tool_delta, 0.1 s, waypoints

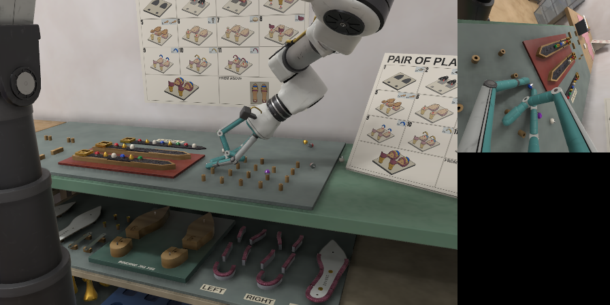R -57 334 1003, -76 62 21, -7 -39 92, 40, tips 0 -17 199, -38 -22 123, -15 9 199. Base. Camera 361, -1 30 95, 100 3 0

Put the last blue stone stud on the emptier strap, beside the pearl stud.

R499499503500500500500t500500500i500500500m501500500 B500500500
